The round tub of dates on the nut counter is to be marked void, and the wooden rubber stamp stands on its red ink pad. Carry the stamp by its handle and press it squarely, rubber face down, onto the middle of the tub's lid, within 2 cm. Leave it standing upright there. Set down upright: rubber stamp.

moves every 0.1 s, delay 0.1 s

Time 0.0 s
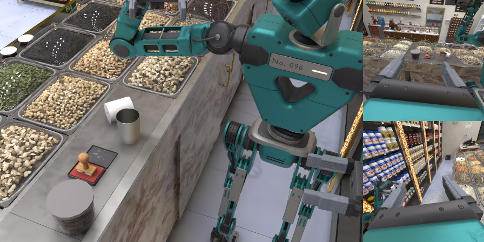C542 R488587425506512401400498494094e458646499 L560637361406508533534511593094e621691386

hold
R498503500501501500500
R496507500502502499500
R491515500504504498500
R486523500506507496500
R481531500508510495500
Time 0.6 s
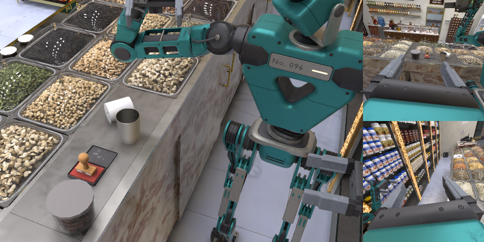C542 R484593425500518402400502501094e459650498 L560637361406508533534511593094e621691386

R478537500510511495500
R476539501511512494500
R477540501512512494500
R477539501512512494500
R477539501511512494500
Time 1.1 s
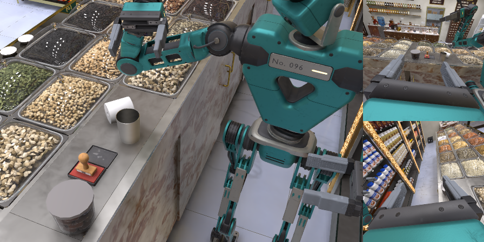C542 R472615425482538410404511524094e463661496 L560637361406508533534511593094e621691386

R478540501511512494500e510516508
R478540501511512494500e511510518
R478539501511512494500e510507518
R478539501511512494500e508507512
R478540501511512494500e507501516
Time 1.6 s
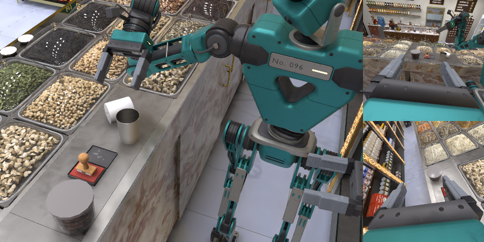C542 R459637426468559426413514548094e469668503 L560637361406508533534511593094e621691386

R479540501511511495500e506496519
R480539501511511495500
R480539500511512494500
R480539499511512494500
R481539499511512494500
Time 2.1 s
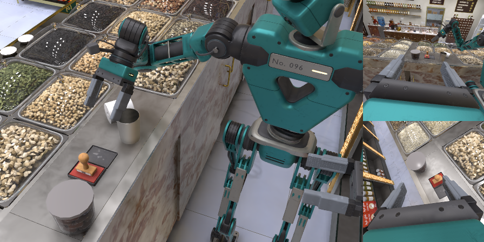C542 R448659426462577448428511569094e470666510 L560637361406508533534511593094e621691386

R482539499511512494500
R482539499511512495500
R484536498510511495500
R487531497508509495500
R490524498506507496500
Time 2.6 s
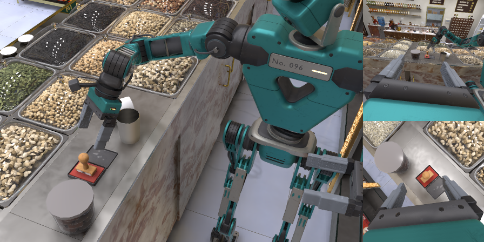C542 R438680425462589473446503584094e466658508 L560637361406508533534511593094e621691386

R494516499504505498500
R497508499502503499500
hold
hold
R500500500
R499505499
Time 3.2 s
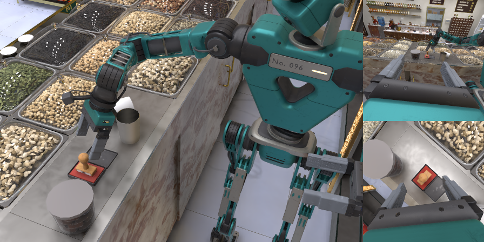C542 R436685425463590478450500587094e464656507 L560637361406508533534511593094e621691386

R496511497500499500479
R493519495
R491525493500500500465
R491526493
R492522494500499500467
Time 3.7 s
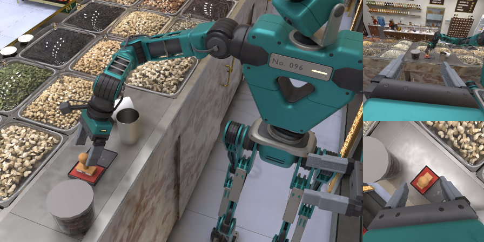C542 R433695422463591479450500586067e465660505 L560637361406508533534511593094e621691386

R494516496
R496511498
R498505499
hold
R500500500
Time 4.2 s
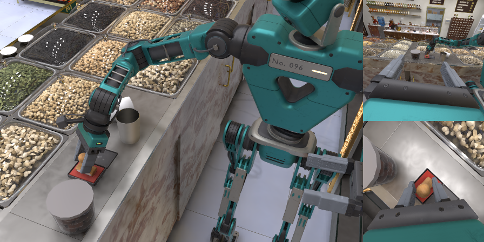C542 R431701421464591478449500586043e465662504 L560637361406508533534511593094e621691386

R500500500500500500460
R500500500501500500460
R500500500500500500460
R500500500500500500461
R500500500
hold
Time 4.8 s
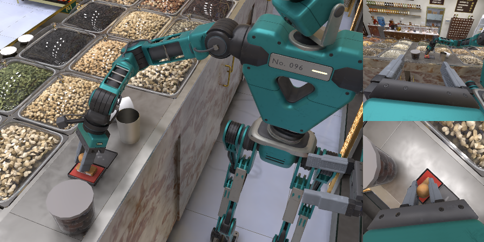C542 R431701421464591479449500586027e465662504 L560637361406508533534511593094e621691386

R500498500
R500494500
R500486500
R500478500
R500471499
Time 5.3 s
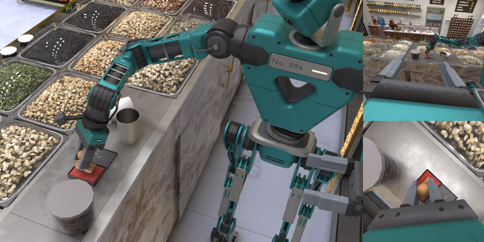C542 R431695421464591479449500586027e464659503 L560637361406508533534511593094e621691386

R500465498
R500465498
R500468498
R500476497
R500485497
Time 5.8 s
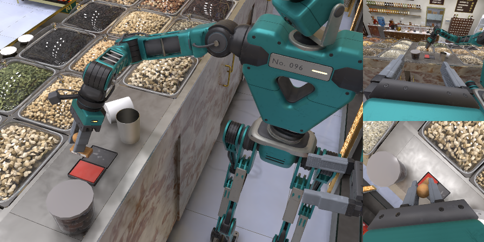C542 R431677419464591479449500586027e460653500 L560637361406508533534511593094e621691386

R500493499
R500497500
hold
hold
hold
R500499496500499500506
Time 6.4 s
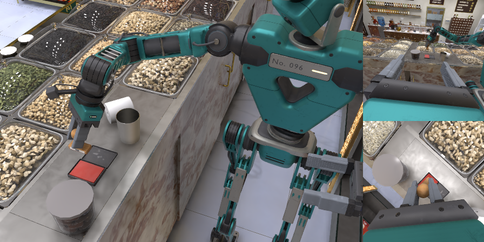C542 R431676419464591479449500586027e460652499 L560637361406508533534511593094e621691386

R500497490
R500496481500497500500
R499495472499494500500
R499495463499493500500
R500497456500492501500
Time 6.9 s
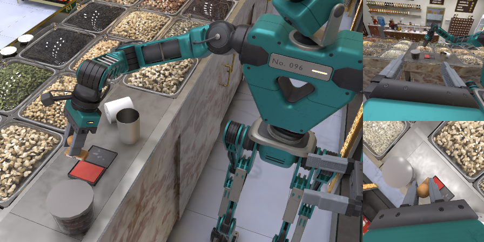C542 R430673406466591475442500581028e459657485 L560637361406508533534511593094e621691386

R501500454500491501500
R500503456499491500500
R500507464499493500500
R500510473499496501500
R500509483499498501500
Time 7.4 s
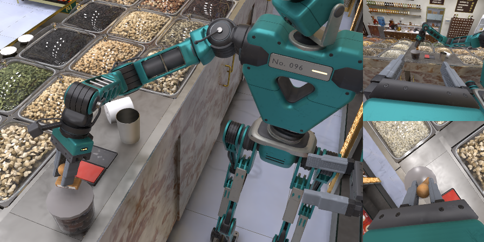C542 R430676385469590471431500573028e461659466 L560637361406508533534511593094e621691386

R500507492
R499504497
hold
hold
hold
R500503501500500500490
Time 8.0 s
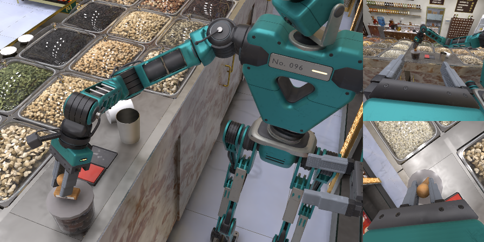C542 R430678383469590470431500572028e462659464 L560637361406508533534511593094e621691386

R500509500
R500509500
R501506500
R500505501
R500506500
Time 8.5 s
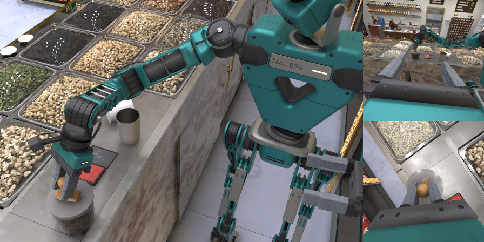C542 R430681383469590470431500572027e462661465 L560637361406508533534511593094e621691386

R500507500501500499500
R500508500
R500509500
R500510500
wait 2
R499501500
R500500500501500499518
hold
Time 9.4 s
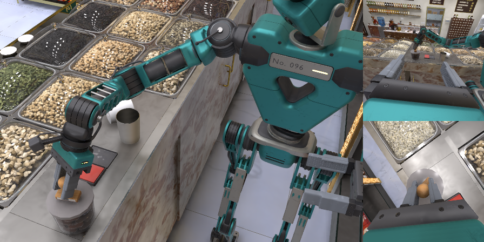C542 R430681383469590470431500572027e462660465 L560637361406508533534511593094e621691386

hold
hold
R500499500500500500540
R501495502500500500540
R503489504500500500540
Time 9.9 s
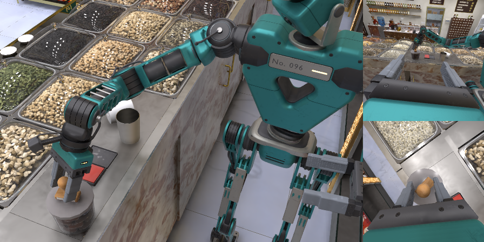C542 R430680383469590470431500572059e462660465 L560637361406508533534511593094e621691386

R507480507500500501500
R510471509499500502500
R512462511497500502500
R513458513496500503500e492482510
R513461513497500504500e491478512
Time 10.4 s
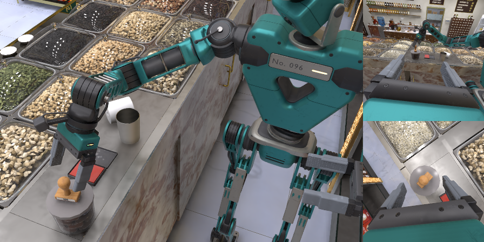C542 R435665388466588467431500572094e459654468 L560637361406508533534511593094e621691386

R511467511498500503500e493480509
R507478507498500502500e495484507
R504487504e497490505
R502494502e499496502
Re499497503
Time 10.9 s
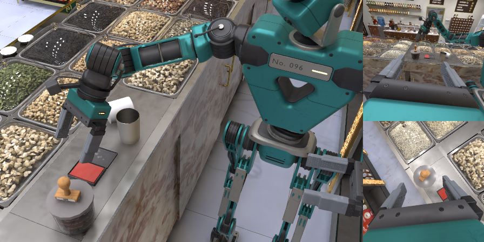C542 R440651392462585464431500572094e456647472 L560637361406508533534511593094e621691386

hold
hold
hold
hold
hold
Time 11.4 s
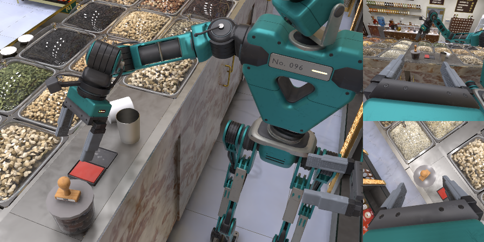C542 R440651392463586464431500572094e456646472 L560637361406508533534511593094e621691386

hold
hold
hold
hold
hold
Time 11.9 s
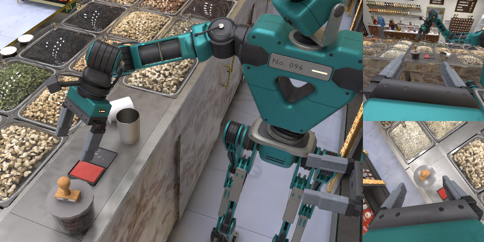C542 R440651392463586464431500572094e456646472 L560637361406508533534511593094e621691386

done
